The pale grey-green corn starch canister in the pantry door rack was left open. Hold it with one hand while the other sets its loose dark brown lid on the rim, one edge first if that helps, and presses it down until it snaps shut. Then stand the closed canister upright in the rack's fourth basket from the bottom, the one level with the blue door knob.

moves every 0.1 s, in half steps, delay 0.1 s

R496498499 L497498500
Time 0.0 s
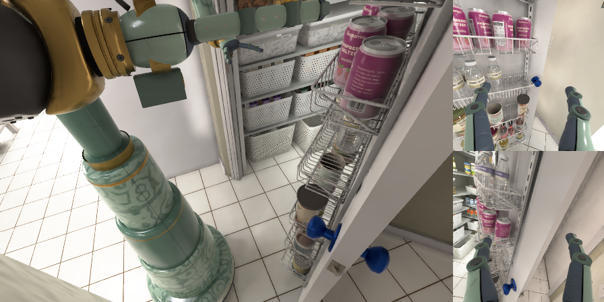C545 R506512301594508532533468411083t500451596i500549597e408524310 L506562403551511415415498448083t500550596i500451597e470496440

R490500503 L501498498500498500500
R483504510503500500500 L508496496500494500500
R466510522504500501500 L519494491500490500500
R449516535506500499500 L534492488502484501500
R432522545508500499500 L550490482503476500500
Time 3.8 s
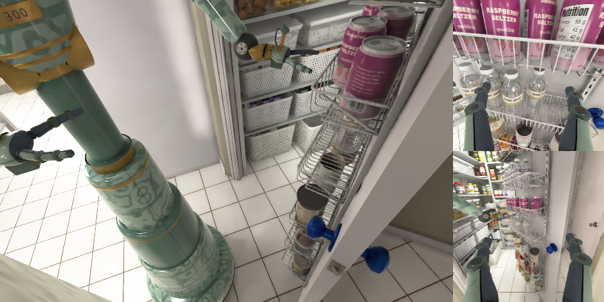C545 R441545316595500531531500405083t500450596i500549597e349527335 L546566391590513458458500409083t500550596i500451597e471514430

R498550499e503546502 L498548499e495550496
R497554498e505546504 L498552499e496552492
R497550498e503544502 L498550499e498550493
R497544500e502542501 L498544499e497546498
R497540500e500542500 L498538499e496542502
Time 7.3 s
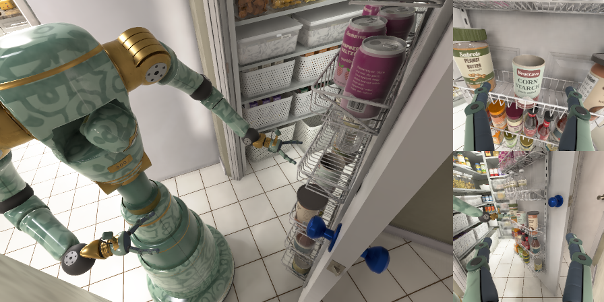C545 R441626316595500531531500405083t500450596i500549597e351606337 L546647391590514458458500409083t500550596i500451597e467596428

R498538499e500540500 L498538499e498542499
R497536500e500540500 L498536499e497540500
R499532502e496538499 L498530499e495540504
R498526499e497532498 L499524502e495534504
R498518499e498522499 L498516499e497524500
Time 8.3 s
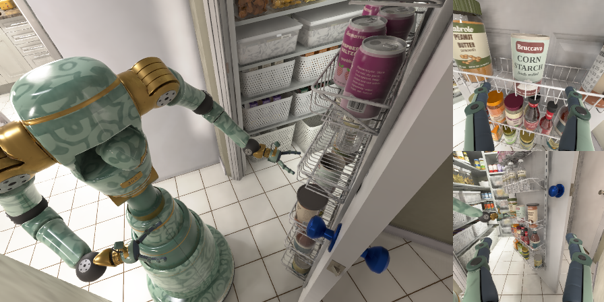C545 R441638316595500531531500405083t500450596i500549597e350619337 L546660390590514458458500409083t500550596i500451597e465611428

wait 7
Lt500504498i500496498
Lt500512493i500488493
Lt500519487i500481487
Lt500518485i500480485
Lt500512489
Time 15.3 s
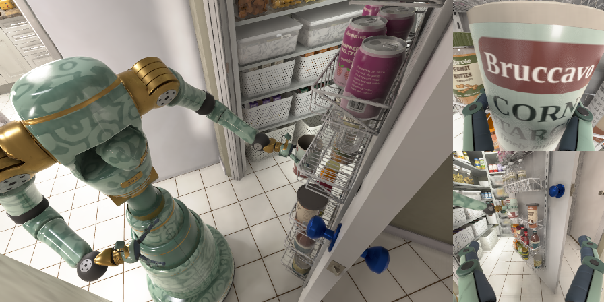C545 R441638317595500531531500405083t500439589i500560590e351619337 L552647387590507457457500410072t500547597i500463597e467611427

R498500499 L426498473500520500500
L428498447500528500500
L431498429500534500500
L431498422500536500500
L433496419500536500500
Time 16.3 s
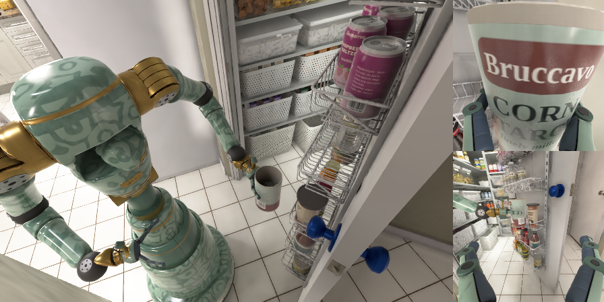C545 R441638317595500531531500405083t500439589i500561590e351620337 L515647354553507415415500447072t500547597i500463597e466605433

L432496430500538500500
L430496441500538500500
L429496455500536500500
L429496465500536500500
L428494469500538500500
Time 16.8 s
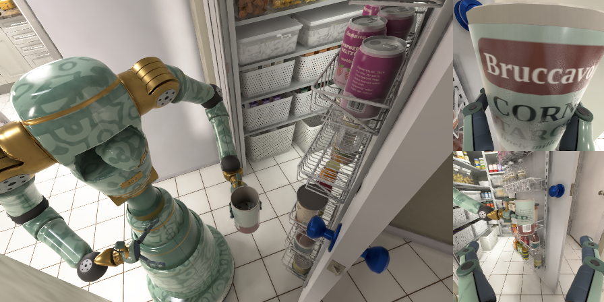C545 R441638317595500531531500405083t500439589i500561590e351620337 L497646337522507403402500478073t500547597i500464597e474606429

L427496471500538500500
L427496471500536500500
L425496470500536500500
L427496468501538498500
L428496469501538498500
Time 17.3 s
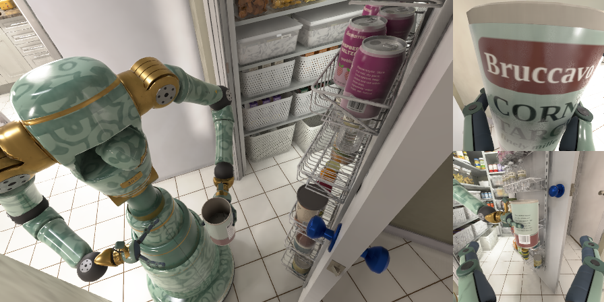C545 R441638317595500531531500405083t500439589i500561590e351620337 L477646329488507401401500512073t500547597i500464597e483605423

L431494472500536500500t500489502i500523499
L435494474500532500500
L450496480500524500500
L468498486500516500500
L485498494500508500500
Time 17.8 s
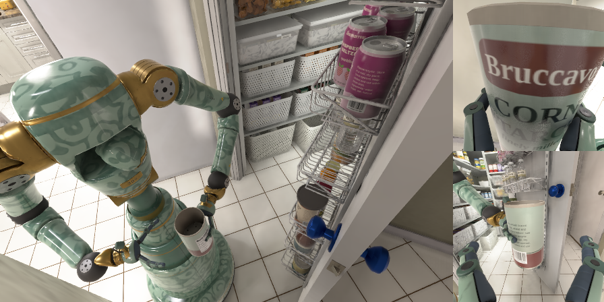C545 R441638316595500531531500405083t500439589i500561590e351620337 L461645323461507408408500539072t500548596i500465597e490607414

L493498500
hold
hold
hold
hold
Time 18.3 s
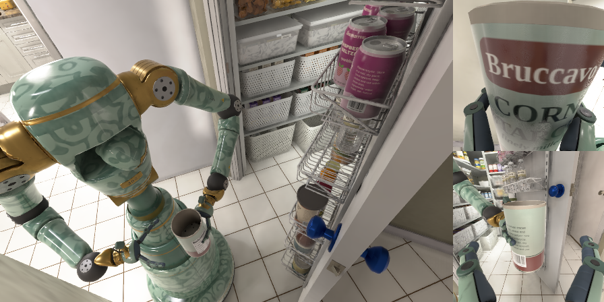C545 R441638316595500531531500405083t500439589i500561590e351620337 L460645322459507409409500541072t500548596i500465597e490608413

hold
R508498506
R521500513
R536500522
R550500527
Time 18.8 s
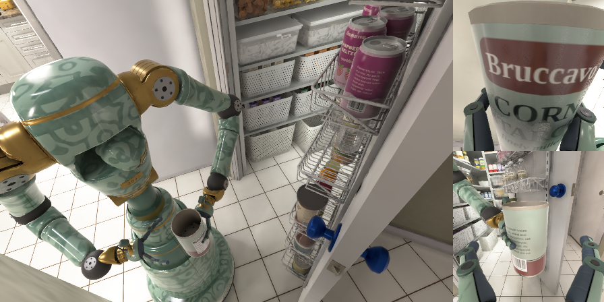C545 R444639318595500531531500405083t500439589i500561590e352620337 L460645322459507409409500541072t500548596i500465597e490608413

R557500524
R555500520
R545498516
R535498513
R523498509
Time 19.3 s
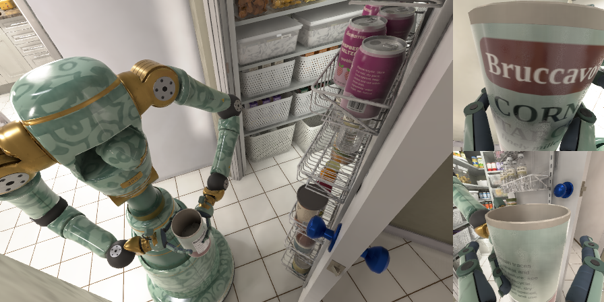C545 R458639324595500531531500405083t500439589i500561590e361625337 L460645322459507409409500541072t500548596i500465597e490608413

R514498505
R505498504
hold
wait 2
L498498499
Rt500506504i500494504
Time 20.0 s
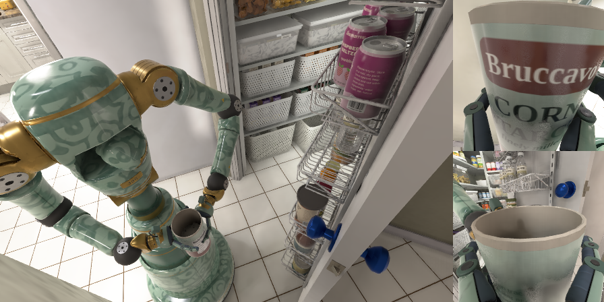C545 R461638325595500531531500405083t500439589i500561590e364626338 L460645322459507409409500541072t500548596i500465597e490608413

Rt500512507i500488507
Rt500512507i500488507
Rt500511504i500488504
Rt500508501i500501499
Rt500506500
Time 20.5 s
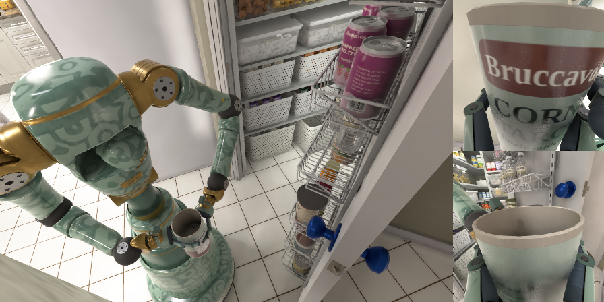C545 R461638325595500531531500405083t500453597i500548596e364626338 L460645322459507409409500541072t500548596i500465597e490608413

Rt500504500
Rt500508500
Rt500508500i500502499
Rt500504500i500501500
R498500499t500501502i500487505
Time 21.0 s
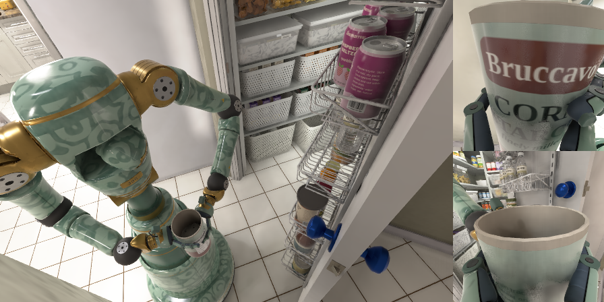C545 R461638325595500531531500405081t500463596i500554594e364626338 L460645322459507409409500541072t500548596i500465597e490608413

Rt500510502i500473507
Rt500518501i500467505
Rt500522500i500477503
Rt500526497i500475503
Rt500522498i500475503
Ri500474503
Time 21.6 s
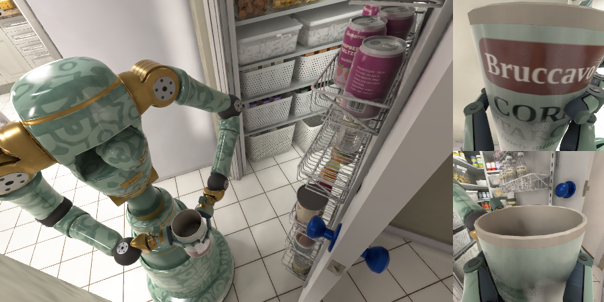C545 R461639325595500531531500405069t500464597i500543597e364626338 L460645322459507409409500541072t500548596i500465597e490608413

Rt500527496i500466501 Lt500491503i500516500
Rt500537491i500450494 Lt500497501i500506501
Rt500538490i500448492 Lt500501500i500499500
Rt500536491 Lt500503499i500497500
Lt500505499i500496500
Lt500514492i500480495
Lt500510495i500480494
Lt500503498i500486495
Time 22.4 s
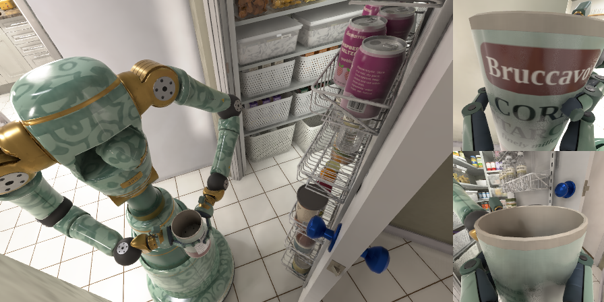C545 R461639325595500531531500405066t500465596i500541597e364626338 L460645322459507409409500541083t500555593i500456597e490608413

hold
Rt500536492i500451493 Li500499499
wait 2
L499500502
L502500511
L508498523
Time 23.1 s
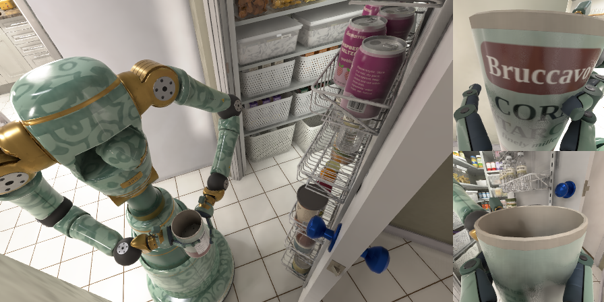C545 R461639325595500531531500405066t500465596i500542597e364626338 L460645322459507409409500541083t500558591i500442592e490608413

L519498541
Ri500452494 L529498559498498499500
L541494570497492500500
L551488572497484500500
L562484571497476500500
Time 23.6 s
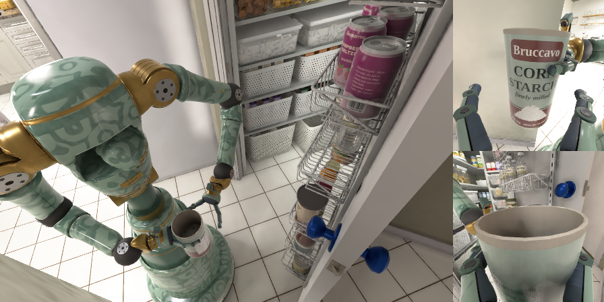C545 R461639325595500531531500405066t500465596i500542597e364626338 L466645334462506408408500538083t500558591i500442592e492600420

L573482566496470502500
L581484555494466501500
Rt500537492i500453494 L588490542496464499500
L592496533498462499500
L594498527498462499500
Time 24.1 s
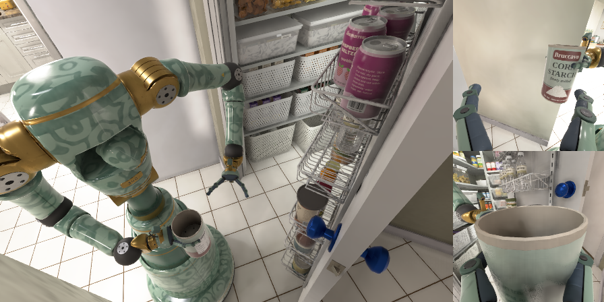C545 R461639325595500531531500405066t500465596i500542597e364626338 L487641350488503401401500512083t500558591i500442592e493587428

L595498526497462500500
L595498526497462500500
L595498526498462499500
Ri500454495 L594500524498462499500
L589500524498464499500
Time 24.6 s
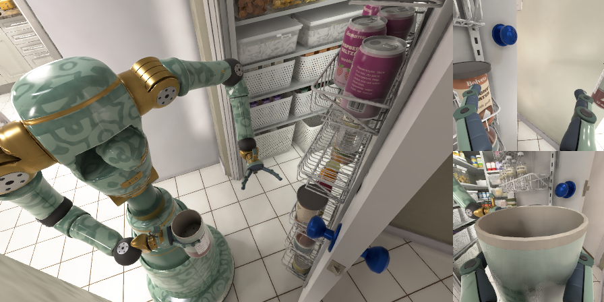C545 R461639325595500531531500405066t500465596i500542597e364626338 L514641357522501403403500478083t500558591i500442592e494585428

L583498522497466500500
L564498517499474502500
L540498510500484500500
L519498504500492500500
hold
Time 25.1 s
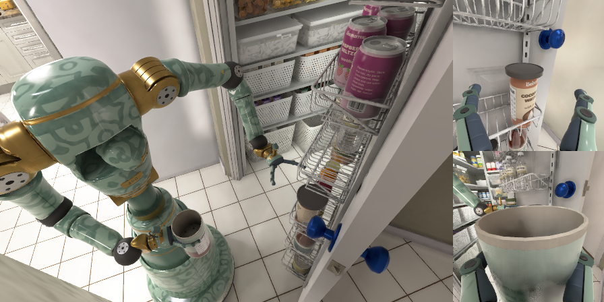C545 R461639325595500531531500405066t500465596i500542597e364626338 L534641362547500412412500453083t500558591i500442592e494588427

L497498500
hold
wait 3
R497496500
hold
hold
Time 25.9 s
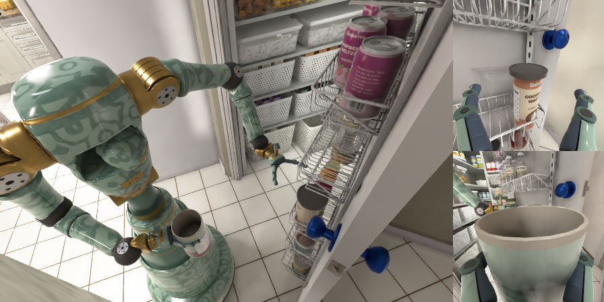C545 R461638325595500531531500405066t500465596i500542597e364626338 L535641363548500412412500452083t500558591i500442592e493588427

hold
L503498490
L511500476501500498500
L520502460
L526502447
L527500443
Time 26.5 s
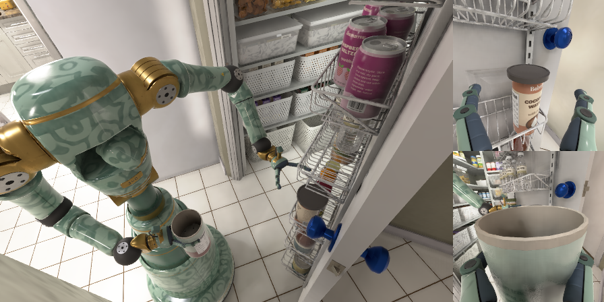C545 R461638325595500531531500405066t500465596i500542597e364626338 L537641358548500412412500452083t500558591i500442592e493591426

L525498446
L520498455
L518498466
L511498478
L505498486
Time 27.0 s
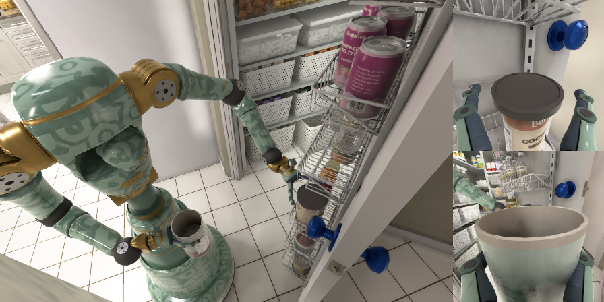C545 R461638325595500531531500405066t500465596i500542597e364626338 L544642345548500412412500452083t500558591i500442592e494598419

hold
hold
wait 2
Lt500493504i500506504
Lt500487505i500512505
Lt500488504i500512504
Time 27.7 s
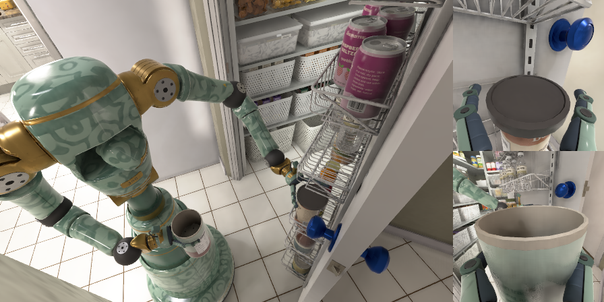C545 R461638325595500531531500405066t500465596i500542597e364626338 L545642343548500412412500452083t500557592i500443592e495599417

Lt500491501i500511502
Lt500496500
Lt500501500i500504501
Lt500505500i500508503
Lt500504500i500507502
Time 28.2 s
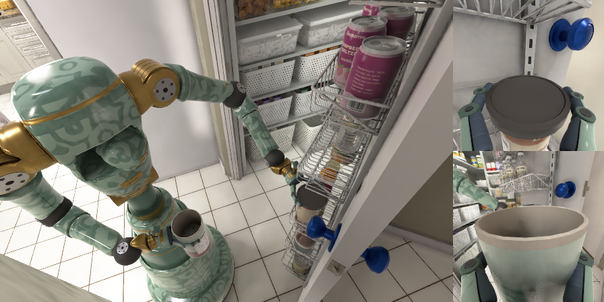C545 R461638325595500531531500405066t500465596i500542597e364626338 L545642343548500412412500452080t500546596i500455596e495599417

Lt500496503i500510501
hold
hold
Lt500495502
hold
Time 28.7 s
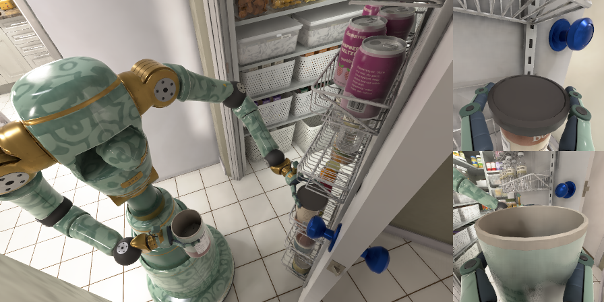C545 R461638325595500531531500405066t500465596i500542597e364626338 L545642343548500412412500452082t500549597i500456596e495599417

L497496500
L497492500
L492488507
L487486518
L475486537
L465486554
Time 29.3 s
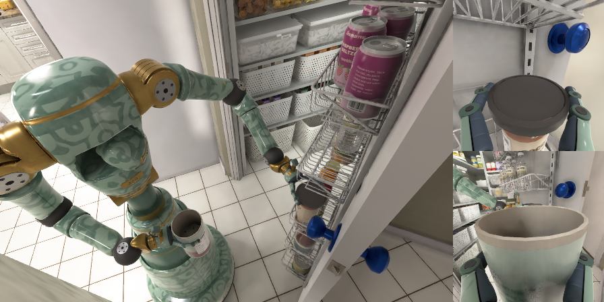C545 R461638325595500531531500405066t500465596i500542597e364626338 L544640345548500412412500452082t500549597i500456596e495597419

L458486564498500499500
L457486565
L448484546500506500500
L435482521500514500500
L420478493500522500500
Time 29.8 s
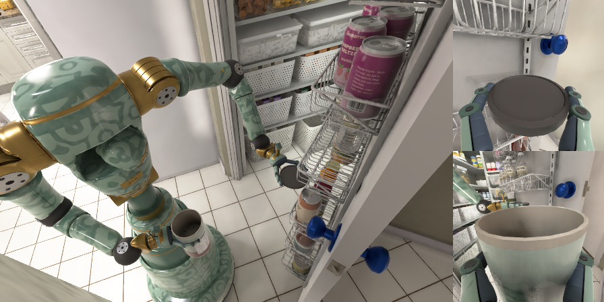C545 R461638325595500531531500405066t500465596i500542597e364626338 L534637360547500411411500453082t500549597i500456596e494585428

L410474471500528500500
L405472457500532500500
L403472453500534500500
L403474453500534497500
L403474453500534497500
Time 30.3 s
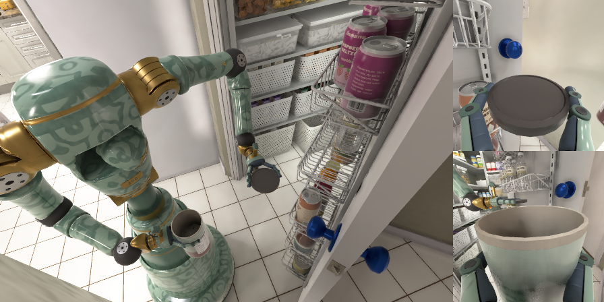C545 R461638325595500531531500405066t500465596i500542597e364626337 L510631352523500403403500477082t500549597i500456596e497578428

L403472453500532500500
L403472453500532500500
L403474453500534500500
L403474453500534500500
L406474453500532500500
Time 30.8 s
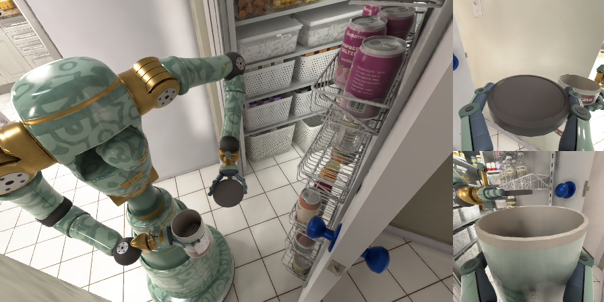C545 R461638325595500531531500405066t500465596i500542597e364626338 L484624340493500400400501507082t500549597i500456596e496582428

L409478455500532500500
L425490460503528500500
L446506462503522500500
L462520467503516500500
L476528472503514500500
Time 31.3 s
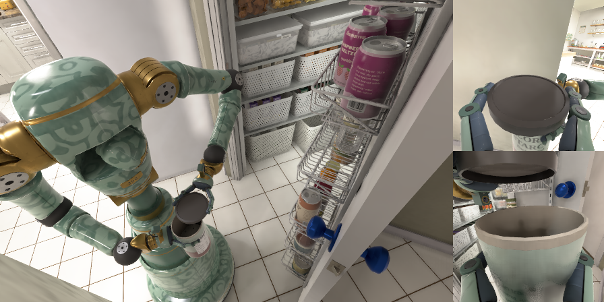C545 R461638325595500531531500405066t500465596i500542597e364626338 L464621328467501405405500533082t500549597i500456596e494594423

L484526478503510500500
L489518484502506501500
L492510494
L496504499500502500500
hold
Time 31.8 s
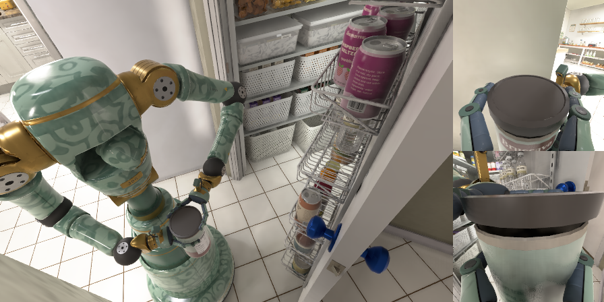C545 R461638325595500531531500405066t500465596i500542597e364626338 L460627323460502408408499540082t500549597i500456596e495600417

hold
L499502502
L500508503498500499500
L499510502
L497508500
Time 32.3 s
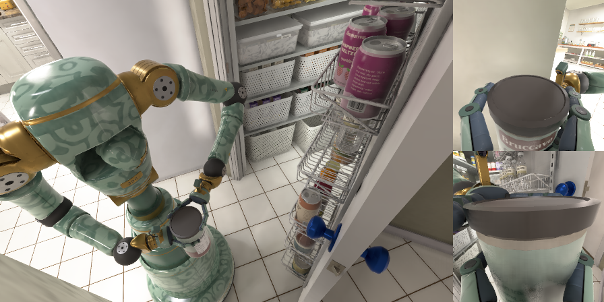C545 R461638325595500531531500405066t500465596i500542597e364626338 L460628323459502409409500541082t500549597i500456596e495600416

L497504500
hold
hold
hold
L497498500506500499500t500498501i500505501
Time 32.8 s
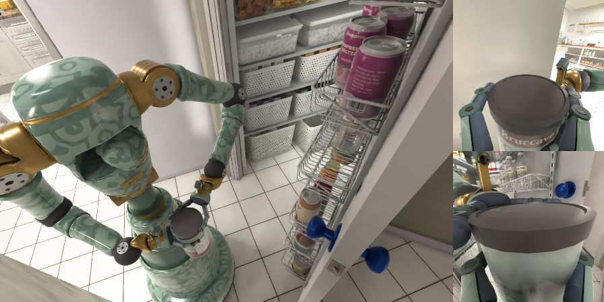C545 R461638325595500531531500405066t500465596i500542597e364626338 L460629323459502409409500541082t500549597i500456596e495600416

L497498500512500497500t500499500i500500501
L497498500516500495500t500502499i500498500
L499496502519500491500t500504498i500496500
L499490504519500491500t500508495i500490497
L498484509516500492500t500500499i500505501
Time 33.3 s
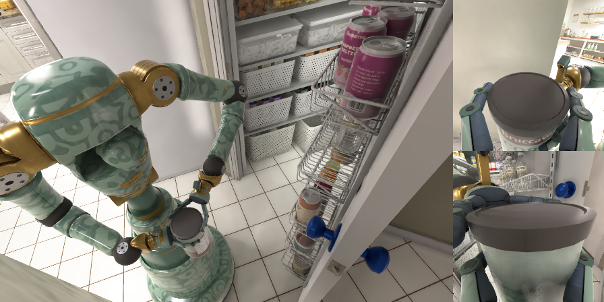C545 R461638325595500531531500405066t500465596i500542597e364626338 L460629324460513409409499540083t500551596i500454596e496598417

L497484508511500496500t500485502i500515501
L498488503t500481503
L497492500t500485501i500506500
Lt500495501i500502500
Lt500501501i500507500
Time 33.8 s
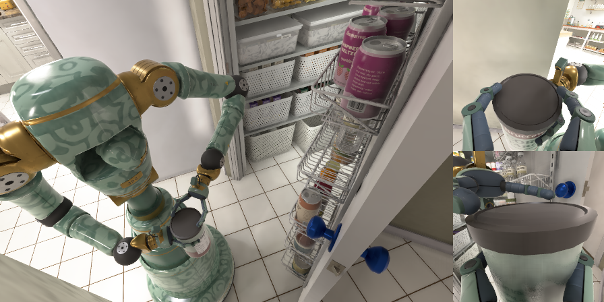C545 R461638325595500531531500405066t500465596i500542597e364626338 L460626325460522411409499540062t500537596i500464597e497595419

Lt500503500i500502500
L497500500t500500499
Lt500497499
L497502500t500496500i500506500
L497504500t500498500i500499500
